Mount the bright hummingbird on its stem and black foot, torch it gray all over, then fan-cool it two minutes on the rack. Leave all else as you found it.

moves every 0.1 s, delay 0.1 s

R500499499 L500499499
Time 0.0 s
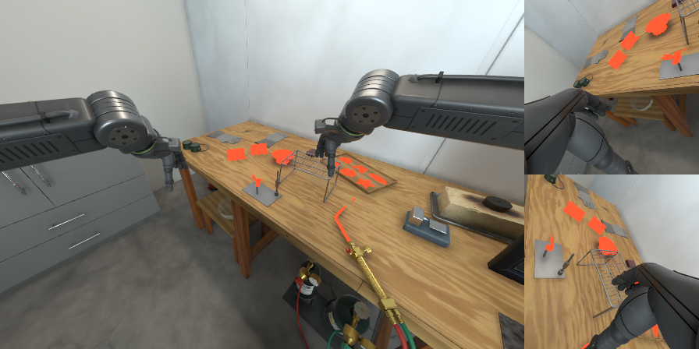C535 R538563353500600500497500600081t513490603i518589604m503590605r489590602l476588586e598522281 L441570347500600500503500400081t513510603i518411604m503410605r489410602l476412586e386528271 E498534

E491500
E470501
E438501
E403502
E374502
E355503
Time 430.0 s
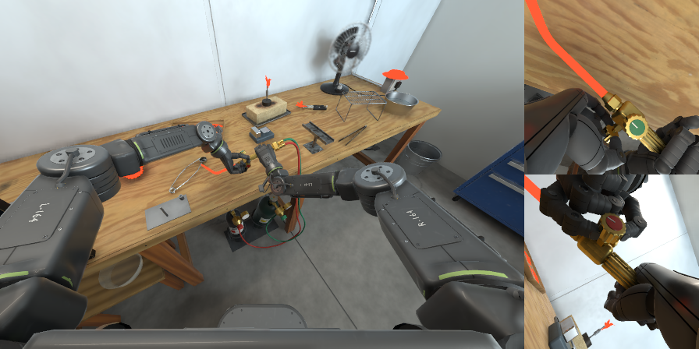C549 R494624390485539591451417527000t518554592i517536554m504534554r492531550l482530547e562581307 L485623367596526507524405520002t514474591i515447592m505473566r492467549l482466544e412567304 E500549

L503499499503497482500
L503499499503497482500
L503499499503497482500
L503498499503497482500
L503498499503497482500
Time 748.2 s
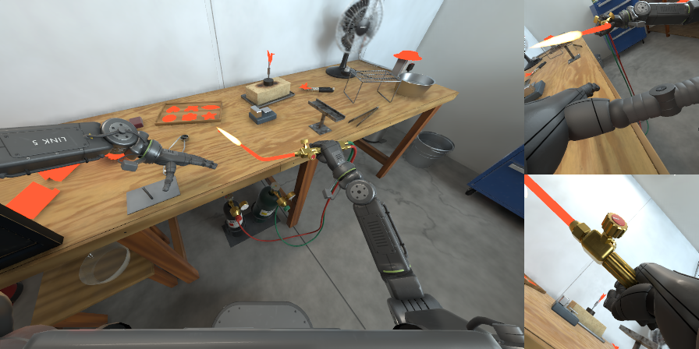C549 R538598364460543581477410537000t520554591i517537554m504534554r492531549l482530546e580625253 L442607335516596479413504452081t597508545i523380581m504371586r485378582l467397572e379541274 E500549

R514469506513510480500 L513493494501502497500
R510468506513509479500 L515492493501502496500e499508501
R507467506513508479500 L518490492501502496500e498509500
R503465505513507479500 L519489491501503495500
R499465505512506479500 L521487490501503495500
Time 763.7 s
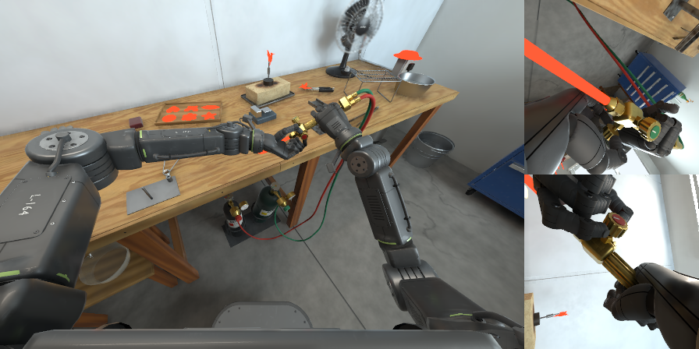C549 R537572370493523597431429512000t520554591i517537554m504534554r492531549l482530546e581618269 L525574349586449504449414504008t515474590i514443592m505463559r492466552l482467548e414559307 E500549

Lr500499499l500499499
Lr500499499
hold
hold
hold
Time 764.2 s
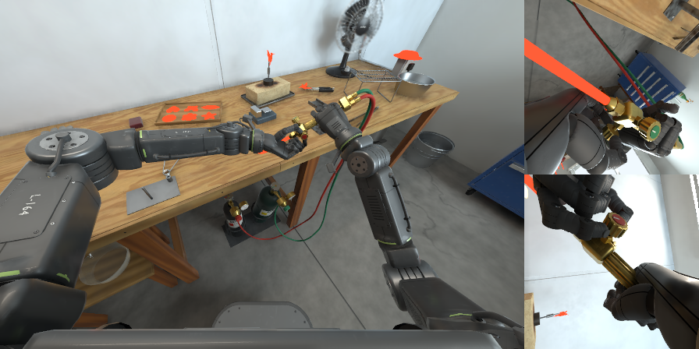C549 R537572370493523597431429512000t520554591i517537554m504534554r492531549l482530546e581619269 L525574349586449504449414504008t515474590i514443592m505463558r492465551l482466547e414559307 E500549

Lt500499500
hold
hold
L501499499
L502499498
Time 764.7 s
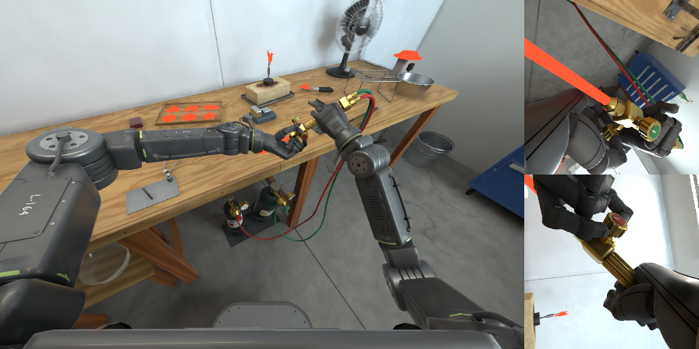C549 R537572370493523597431429512000t520554591i517537554m504534554r492531549l482530546e581619269 L525574349586449504449414504008t515474590i514443592m505463558r492465551l482466547e414559307 E500549

L504498498e506496503
L504497498
L505496499
L505496499
hold
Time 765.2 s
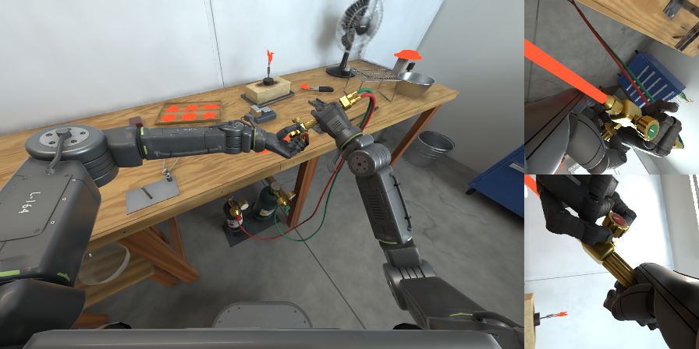C549 R537571370493523597431429512000t520554591i517537554m504534554r492531549l482530546e581618269 L527573349586449504449414504008t514474590i514444591m505463557r492465551l482466547e415558307 E500549

hold
Lt500499499
hold
hold
L502497498
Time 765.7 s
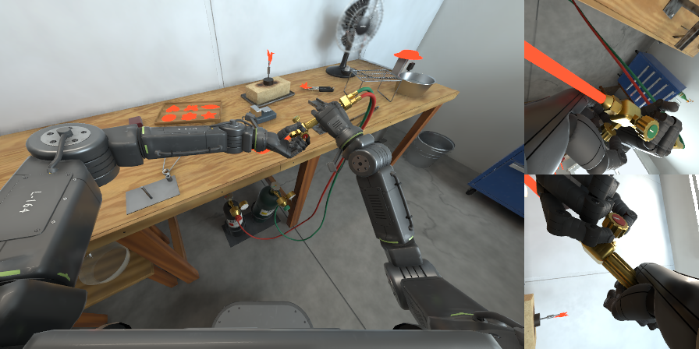C549 R537571370492524597431429512000t520554591i517537554m504534554r492531549l482530546e581618269 L527573349586449504449414504008t514475590i514444591m505463556r492465551l482466547e416557307 E500549

hold
hold
hold
L501498498
hold
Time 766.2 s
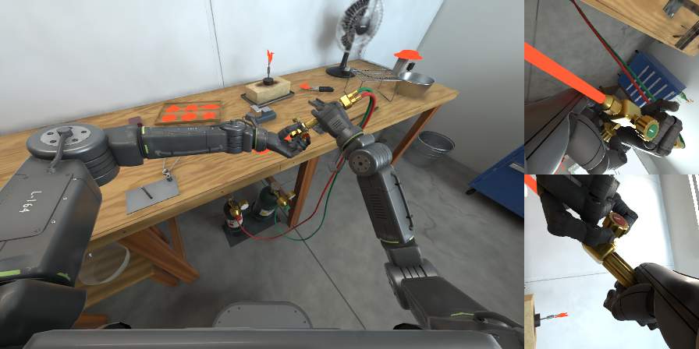C549 R537571370492524597431429512000t520554591i517537554m504534554r492531549l482530546e582618269 L527573349586449504449414504008t514475590i514444591m505463556r492465551l482466547e416557307 E500549

hold
R499499499500501499500 Lt501496499i501503499
Lt502489496i502510496
Lt502482491i503516492m500499500r500500499l500500499
Lt502480488i503518489m500500499r500500498l500500498
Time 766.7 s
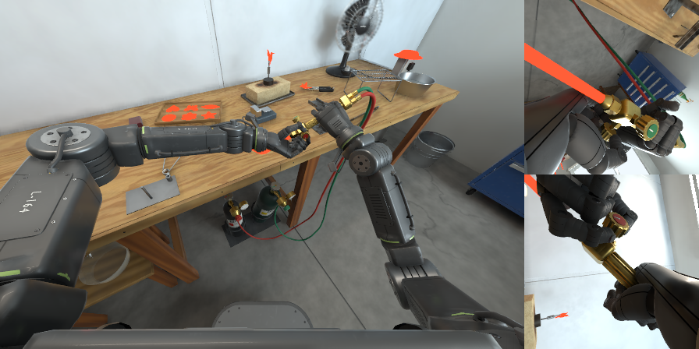C549 R537571370491524597430429512000t520554591i517537554m504534554r492531549l482530547e582618270 L527573348586449504449414504006t515473590i515446591m505463556r492465551l482466547e416557307 E500549

Lt503479488i504518490m500500498
Lr500500498l500499498
Lm500500499r500499498
Rm501500500r500501500 Lt502480488m500500499l500499498
hold
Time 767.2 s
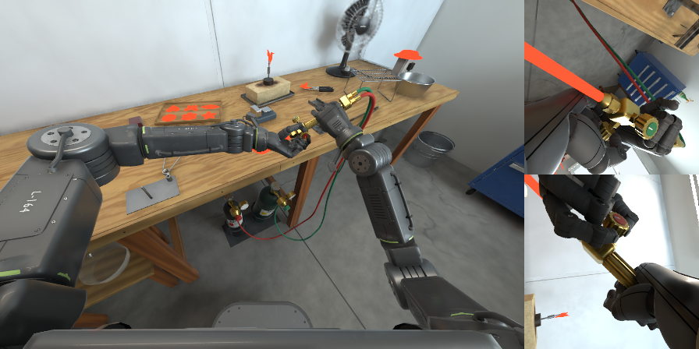C549 R537571370492524597430429512000t520554591i517537554m504534554r492531549l482530546e582618270 L528572348586449504449414504005t515472590i515447591m505461553r492465548l482465544e416557307 E500549

Rm501500499r500502499
Rr500503499
Rm499500498r500504498
hold
hold
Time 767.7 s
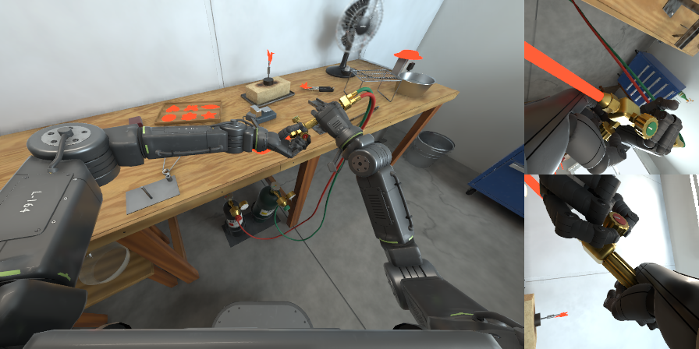C549 R537571370492524597430429512000t520554591i517537554m505533554r492531550l483530547e581618269 L528572348586449504449414504005t515471590i515447591m505461552r492465548l482465543e416557307 E500549

L500499498500501505500
L500499498499501510500
L500499498499501514500
L500499499499501516500
L500499499499501517500
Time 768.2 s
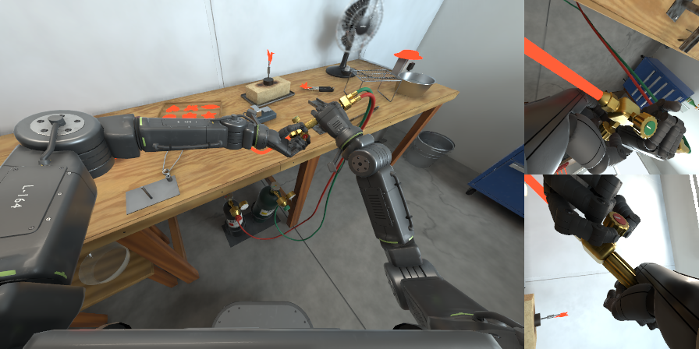C549 R537571370492524597430429512000t520554591i517537554m504533553r492531550l483530547e581618269 L528573348591459503459409505005t515472590i515447591m505461552r492465548l482465543e418549308 E500549

L500499499499502517500
L500499499499501517500
L500499499499501517500
L500499499499501517500i504518488r499499499
L499499499499501517500
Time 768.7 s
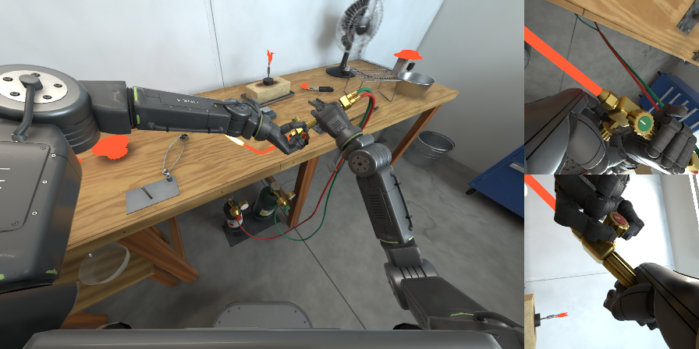C549 R537571370492524597430429512000t520554591i517537554m504533553r492531550l483530547e582618269 L528573348597477502477403507005t515472590i515448592m505461552r492464548l482465543e422536307 E500549

L499499499499501517500
L499499499499501516500t502480486i504515488
L499499499499500512500
hold
L499499499500500504500
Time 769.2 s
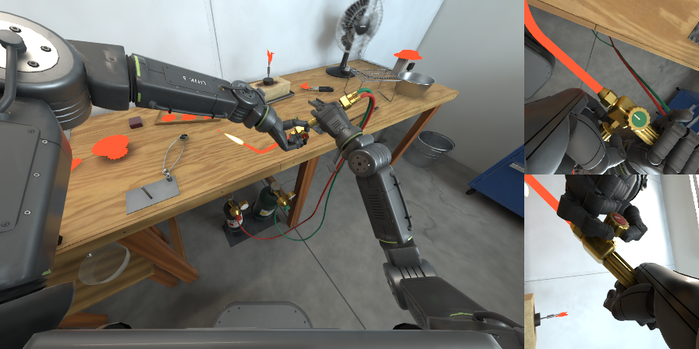C549 R537571371492524597431429512000t520554591i517537554m504533553r492531550l483530547e581618270 L528574348600497500496400508005t515472590i515449592m505460552r491464547l481465542e430524304 E500549

hold
hold
hold
L499499498499500504500
L499499498499500508500
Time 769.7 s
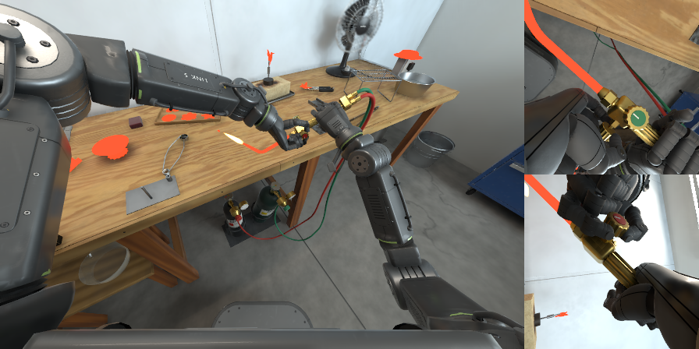C549 R537571371492524597431429512000t520554591i517537554m504533553r492531550l483530547e581618269 L528574348600498500499400508005t515472590i515449592m505460552r491464547l481465542e431522304 E500549

L499499498499501512500
L499499498499501513500e519484495
L499499499499501514500
L499499499499500513500e518489497
L499499499499500510500
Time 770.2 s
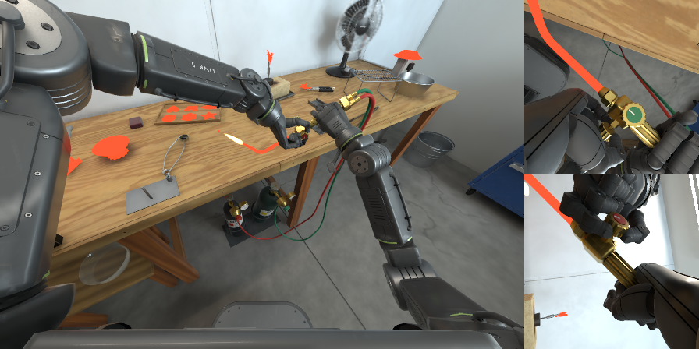C549 R537572370492524597431429512000t520554591i517537554m504533553r492531550l483530547e581618269 L528575348599512498512401509005t515472590i515449592m505460552r491464547l481465542e436518302 E500549

hold
hold
hold
hold
L499499498500500506500e507498499
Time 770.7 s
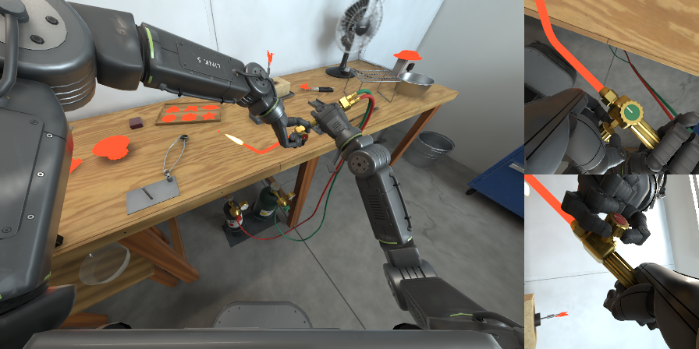C549 R537572371492524597431429512000t520554591i517537554m504533553r492531550l483530547e581618269 L528576348598519498519402509005t515472590i515449592m505460552r491464547l481465542e439516301 E500549

L499499498500500510500
L499499498499501514500e516496498
L499499499499501516500e518498499
L499499499499501517500
L499499499499501517500e518501500
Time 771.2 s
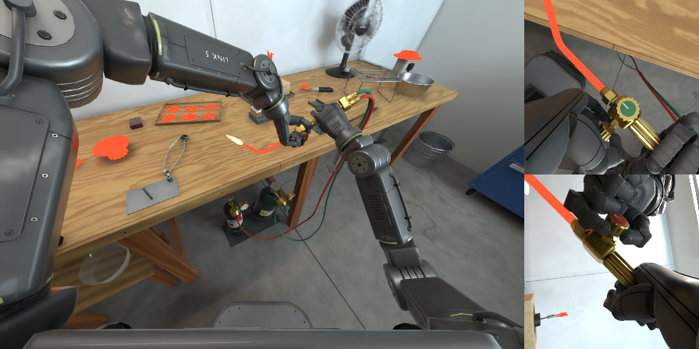C549 R537572370492524597431429512000t520554591i517537554m504533553r492531550l483530547e581618269 L528576348595531496532406510005t515472590i515449592m505460552r491464547l481465542e443515301 E500549

L499499499499500516500
L499499498499500516500e517505502
L499500498499501516500
L499499499499501516500e517509503
hold
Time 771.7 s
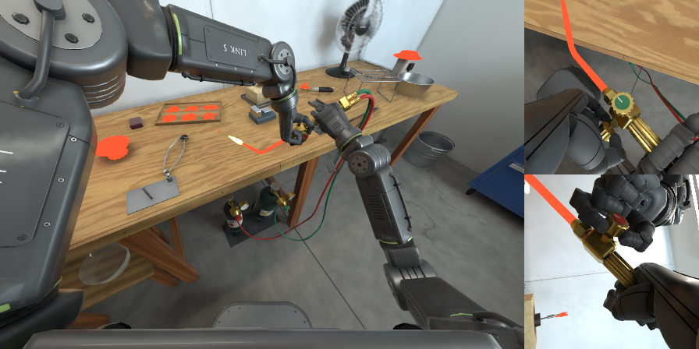C549 R537572370492524597431429512000t520554591i517537554m504533553r492531550l483529547e581618269 L528577348586550494551414510005t515472590i515449592m505460552r491464547l481465542e449515301 E500549

L499499499500500507500
hold
hold
hold
hold
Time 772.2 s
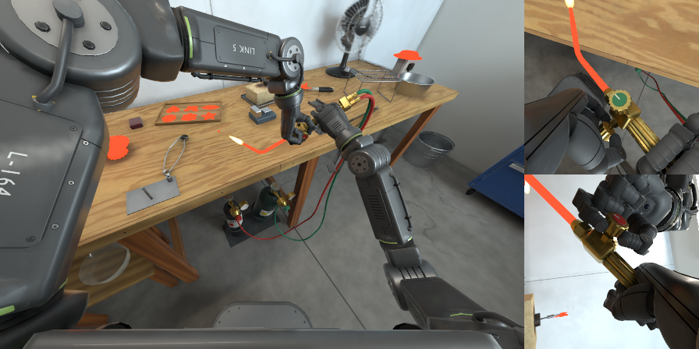C549 R537572371492524597431429512000t520554591i517537554m504533553r492531550l483529547e581618269 L528577348582557493557418510005t515472590i515449592m505460552r491464547l481465542e452517301 E500549

L498499498500500505500t502480488i504516487
L498499498500500509500
L498499498499500512500e518506501
L499499499499500513500
L499499499499501514500
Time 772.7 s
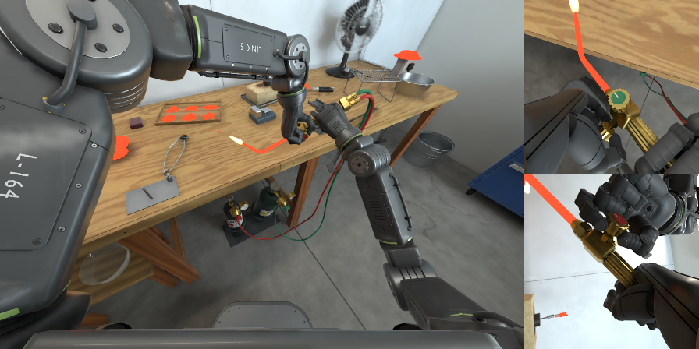C549 R537572370492524597431429512000t520554591i517537554m504533553r492531550l483529547e581618269 L527577348576564492565424510005t515472590i515449592m505461552r491464547l481465542e456518301 E500549

L498499499499501514500
L498500498499501514500e531503493
L499499498500501513500e536498487
hold
L499498499501500506500
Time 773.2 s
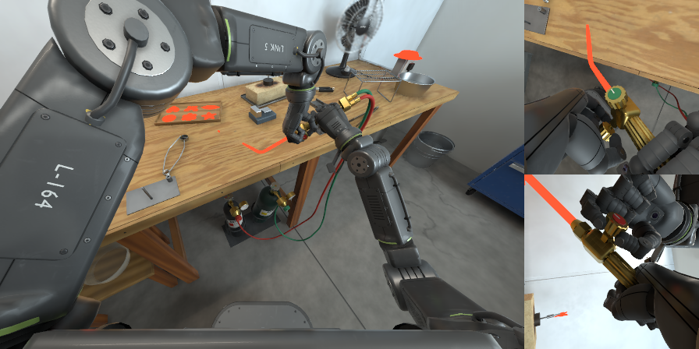C549 R537572370492524597431429512000t520554591i517537554m504533553r492531550l483529547e581618269 L527578348565575490576435510005t515472590i515450592m505461552r491464547l481465542e464518299 E500549

L498498499
hold
hold
hold
R498497498500500494500
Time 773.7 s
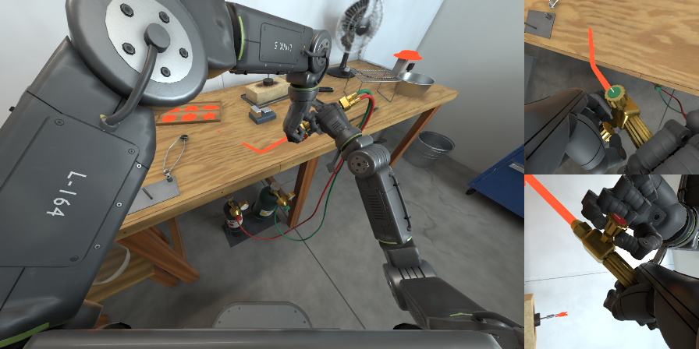C549 R537572371492524597431429512000t520554591i517537554m504533553r492531550l483529547e581618269 L527578348563577490578438509005t515472590i515449592m505461552r491464547l481465542e468517298 E500549

R497495498501499491500
R496493499501499487500
R496493499501499487500
R497495498500499489500
R498496498500500493500
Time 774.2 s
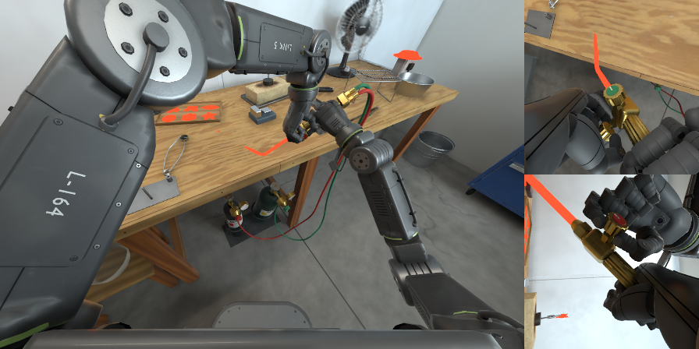C549 R536570371494524597423437510000t520555591i517537554m504533553r492531550l483529547e585615271 L527578348563577490577437509005t515472589i515449592m505460552r491464547l481465542e468517298 E500549

hold
hold
hold
R498497499500500494500
R497495499500499491500
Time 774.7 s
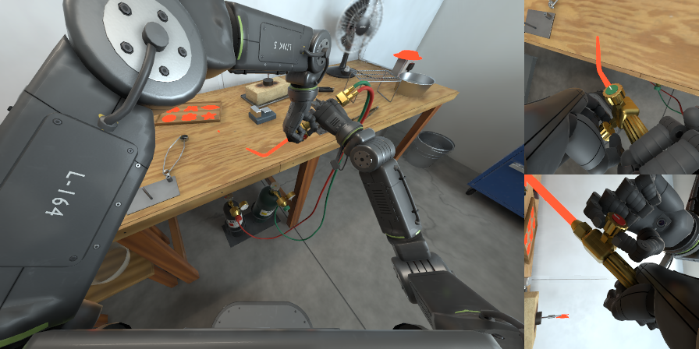C549 R536570371494524597422439510000t520555591i517537554m504533553r492531550l483529547e585614272 L527578348563577490577437509005t515472589i515449593m505460553r491464547l481465542e468517298 E500549

R496494499501499487500 Lt502481489i504516485
R496493498501499487500
R497495498501500489500
R498497498500500493500
hold
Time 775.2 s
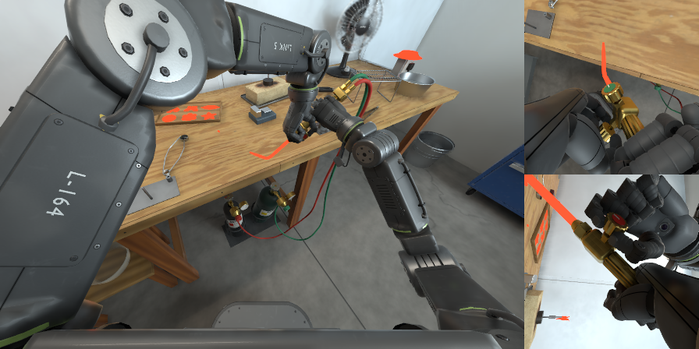C549 R535569371496524597414449509000t520555591i517537554m504533553r492531550l483529547e588610274 L527578348563577490577437509005t515473590i515451592m505460552r491464547l481465542e468517298 E500549

hold
hold
hold
hold
L499499498500500500500
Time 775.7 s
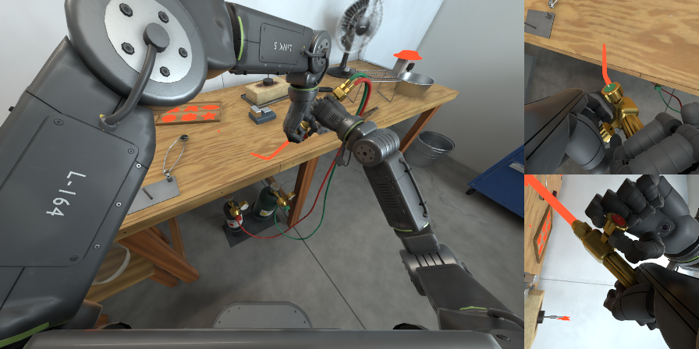C549 R535569371496524597414450509000t520555591i517537554m504533553r492531550l483529547e589610275 L527578348563577490577437509005t515473590i515451592m505460552r491464547l481465542e468517298 E500549

hold
hold
hold
Li503514488
Lt501490495i502508494m500501500
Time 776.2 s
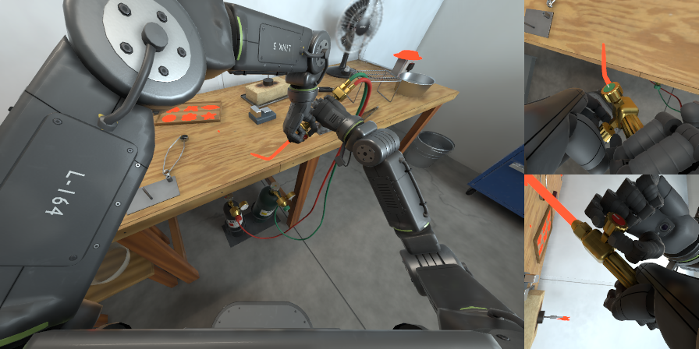C549 R535569371496524597414450509000t520555591i517537554m504533553r492531550l483529547e589610275 L527578348564576490577437509004t515473590i515451592m505460552r491464547l481465542e468517298 E500549

Lt500501500i500499500m500500501
hold
Lt500501500i500499499
Lt500501500i500499499
Lt500503500i499497499r500500501l500500501
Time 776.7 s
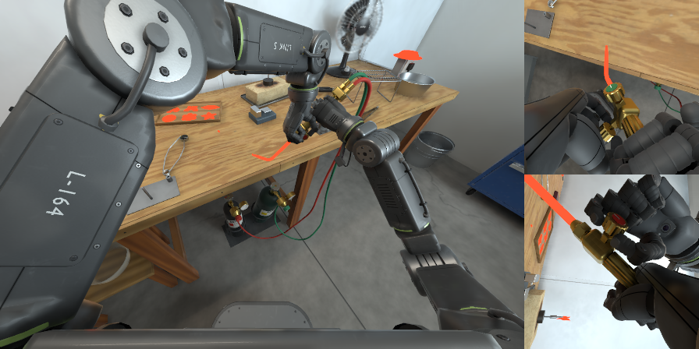C549 R535569371496524597413451509000t520555591i517537554m504533553r492531550l483530547e589610275 L527578348563577490577437509009t515475591i516447593m505460553r491464547l481465542e468517298 E500549

Lt499507499i499493498m500502503r500500503
Li498493498m500502506r500502505l501502504
Lt499502500i499496499m500501505r501503504l500501503
Li499500500m500502505r500501504l501502504
Li500501500m500501505r500500504l500500503
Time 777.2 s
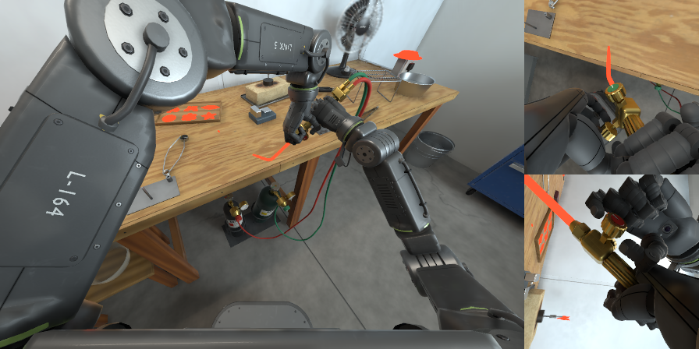C549 R535569371496523597413451508000t520555591i517537554m504533553r492531550l483530547e589610274 L527578348563577490577437509017t514481591i514440591m505462558r492466552l481466546e468517298 E500549

Lm500501506r500500502l500500501
Lr500500502l500500501
Lm500499505l501501502
hold
hold
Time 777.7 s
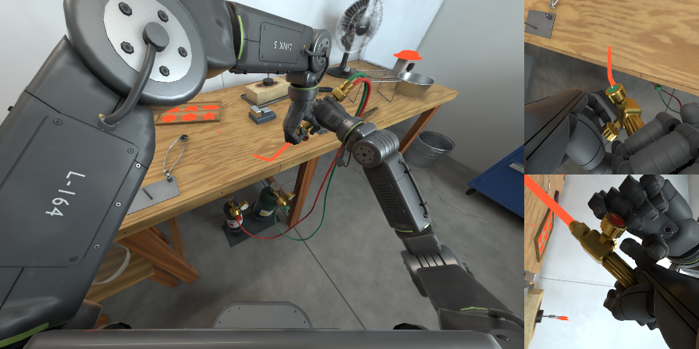C549 R535569371496522597413451508000t520555591i517537554m504533553r492531550l483530547e589610274 L527578348563577490578438509015t514480591i514441591m506464562r492466556l482467550e468517297 E500549

Lm499499504
Lm499499503
hold
hold
R499498498498501501500 L498498499m500499502
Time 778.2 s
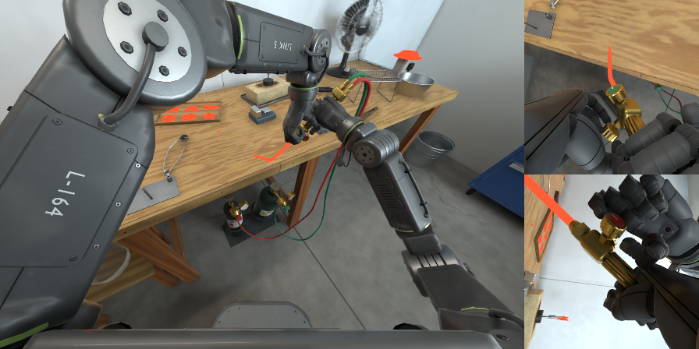C549 R535569371496522597413451508000t520555591i517537554m504533553r492531550l483530547e590610274 L527578348563577490578438509015t514480591i514441591m505464564r492466556l482467550e468517297 E500549

R499498498498501503500 L496496499500499501500e506498496
R500499498498501505500 L493492499m500499501e508494492
R501501499498501508500 L491490500e509491489
R502502499498501510500 L488487500m501500500e507489489
R503503499498501512500 L485486500m501500499e502488491
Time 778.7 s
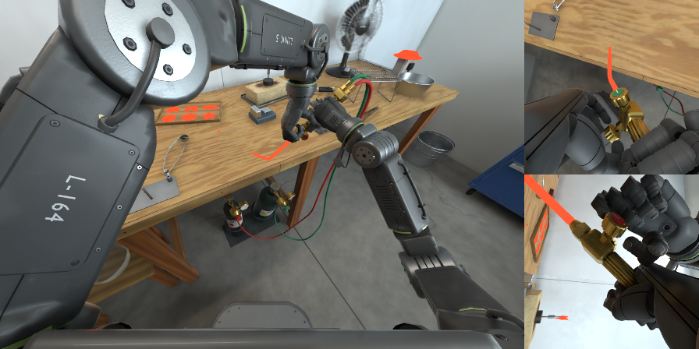C549 R535569371496523597416447509000t520555591i517537554m504533553r492531550l483530546e588611274 L525576348563577491578438510016t514480591i514441591m505463564r492466556l482467550e470515296 E500549

R502503498498501512500 L482486500m500500498e496489493
R502504498498501512500 L480487500
R501502498499501509500 L484491499
R501501499499501505500 L490494499
hold
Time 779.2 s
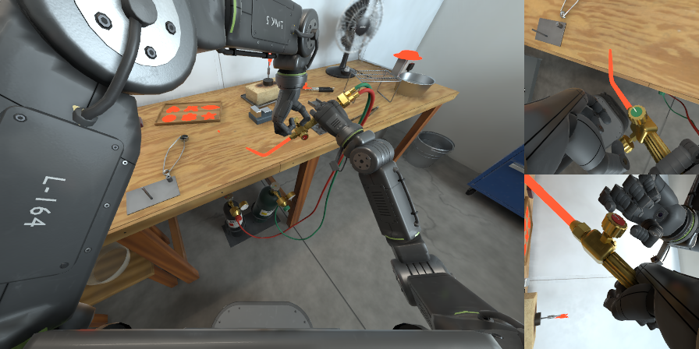C549 R536571370493523597425435510000t520555591i517537554m504533553r492531550l483530546e585615271 L519571349563577491578438510016t514480591i514441591m505463562r492466556l482467550e468510293 E500549

hold
hold
hold
hold
hold
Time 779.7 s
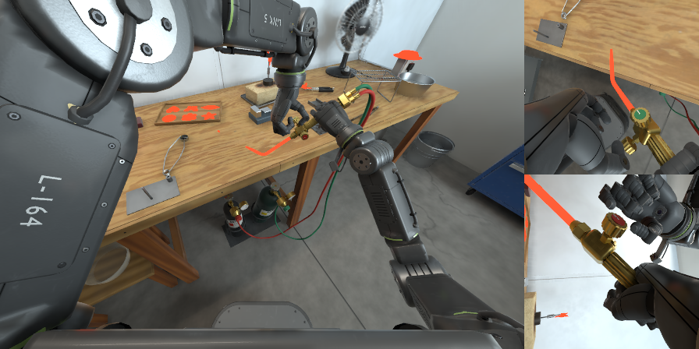C549 R537571371493523597426434511000t520555591i517537554m504533553r492531550l483530546e584616271 L519571349562577491578438510016t514480591i514441591m505463562r492466556l482467550e468510292 E500549

R498498498
R497498498
hold
hold
hold
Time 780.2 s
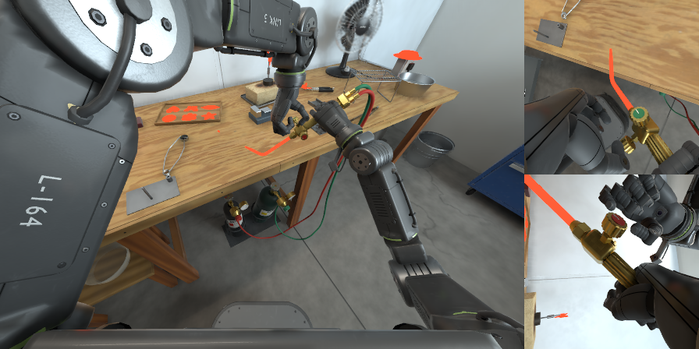C549 R536571370493523597426434511000t520555591i517537554m504533553r492531550l483530546e584616271 L519571349562577491578438510016t514480591i514441591m505463562r492466556l482467550e468510292 E500549

hold
hold
hold
hold
L499498498
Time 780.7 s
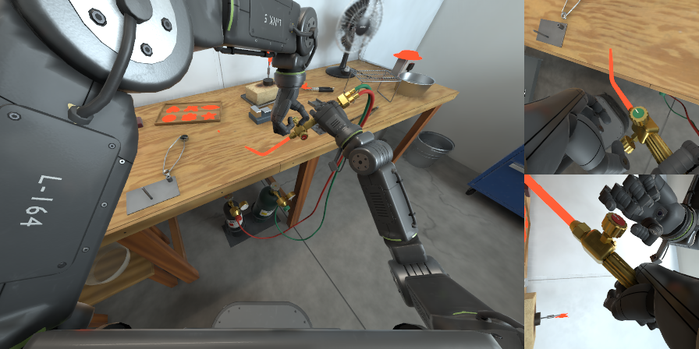C549 R536571370493523597426434511000t520555591i517537554m504533553r492531550l483530546e583616271 L519571349562578491578438510016t514480591i514441591m505463562r492466556l482467550e468510292 E500549

Re501497499 L499496498e500498501
Re502494497 L499492498e500495501
R499499498e503490495 L498488499e500490501
Re504487493 L498484499e500487502
Re504483491 L499480499e500483502
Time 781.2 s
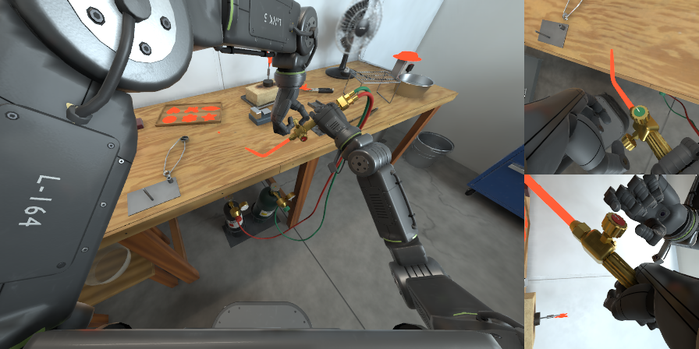C549 R536573370493523597426434511000t520555591i517537554m504533553r492531550l483530546e584617270 L519571349563577491578438510016t514480591i514441591m505463562r492466556l482467550e468510292 E500549

R499499499e505480490 L499477499e500480502
Re505477490 L499475498e501477501
Re506474490 L499473498e501475501
Re507472490 L499471498e501473501
Re508470490 L499469499e500472501
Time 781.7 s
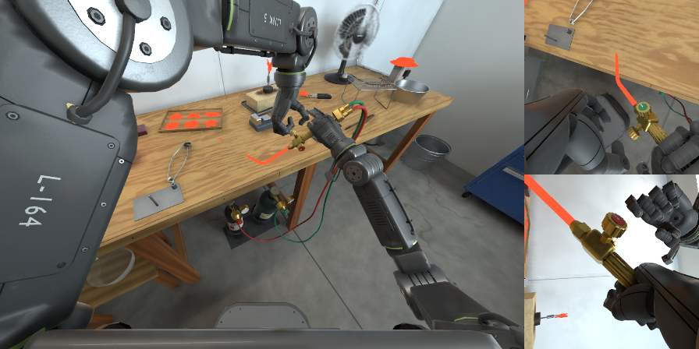C549 R536582371493523597426434511000t520555591i517537554m504533553r492531550l483530546e586618266 L519571349563577491578438510016t514480591i514441591m505463562r492466556l482467550e468511292 E500549

Re509468491 L499469499e500472502
Re510468493 L498470499e500473502
Re510468494 L498472498e500474501
Re509470496 L499474498e500476501
Re508473497 L499476498e501478501
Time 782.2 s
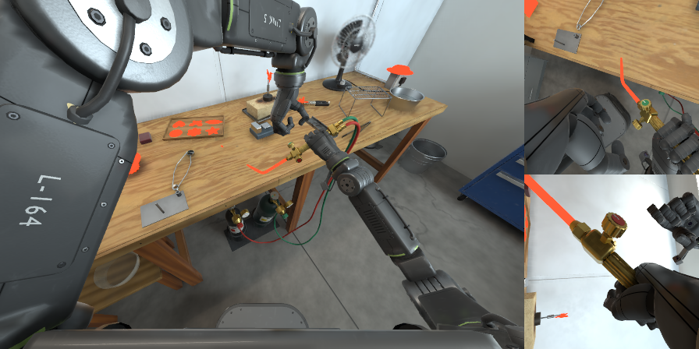C549 R536593370493523597426434511000t520555591i517537554m504533553r492531550l483530546e589618262 L519571349562577491578438510016t514480591i514441591m505463562r492466556l482467550e468511292 E500549

R499497498e507476499 L499479498e501482501
Re505480500 L499482499e501486501
L499486499e500490501
hold
L498495498
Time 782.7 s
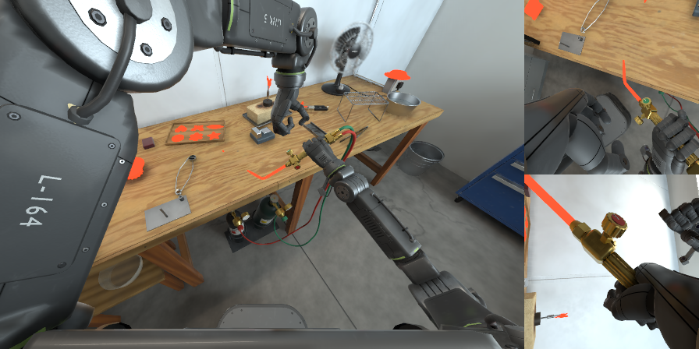C549 R536600370493523597426434511000t520555591i517537554m504533553r492531550l483530546e591616261 L519571349562577491578438510016t514480591i514441591m505463562r492466556l482467550e468510292 E500549

R499498499
hold
hold
R496498499496501501500 L497499497501500499500
R494499500493503503500 L494499495501500497500e488496501
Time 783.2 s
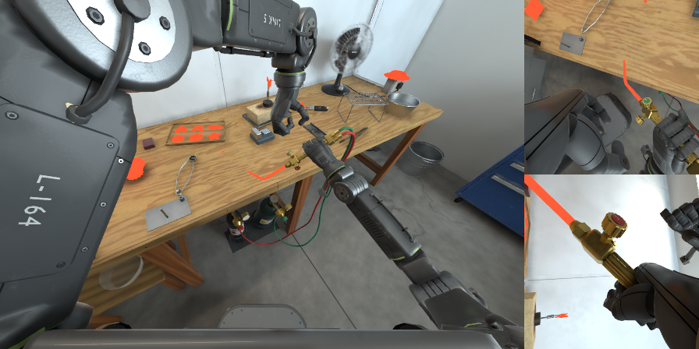C549 R536601370493524597426434511000t520555591i517537554m504533553r492531550l483530546e591616261 L518571349563577491578438510016t514480591i514441591m505463562r492466556l482467550e467510292 E500549

R490499500488506505500 L489500492501500495500e477492502
R487501501485509506500 L483501489500500493500e467491503
R486502501482510507500 L479502487500499492500e459490503
R486504501480511508500 L477502486500499491500e453492503
R486504502479512508500e435516505 L475502484501499489500e448494502
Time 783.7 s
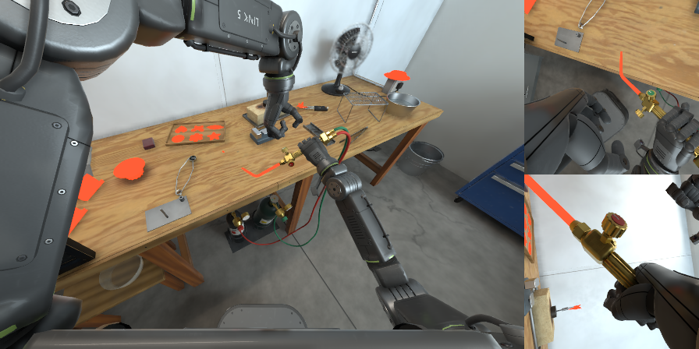C549 R532602371499538592432432527000t520555591i517537554m504533553r492531550l483530546e576625260 L514572346568573492573433510016t514480591i514441591m505463562r492466556l482467550e459506292 E500549

R486505502479512508500e444509509 L474502483501499488500e444497501
R486505502479512508500e453503512 L472503481501499487500e440500500
R486505502479512508500e460499514 L471503480500499487500e438505499
R485505502479512508500e467496516 L470503480500499487500e436510498
R485507502479512508500e473494518 L469503479500499486500e435515496
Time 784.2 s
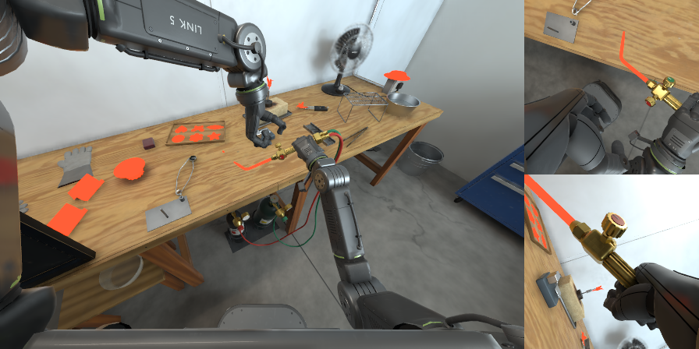C549 R528606372506562578445437555000t520555591i517537554m504533553r492531550l483530546e556629262 L505573340579561494561422510016t514480591i514441591m505463562r492466556l482467550e437504292 E500549

R485508503479512508500e478492519 L468504479501499486500e434519494
R486509503480512508500e483491520 L467504478501499485500e434524491
R486510503480511508500e487490521 L467504478501499485500e436528488
R486511503480511508500e490489522 L467504478500499485500e440529484
R487513503480511508500e492488522 L468504479500499485500e445529481
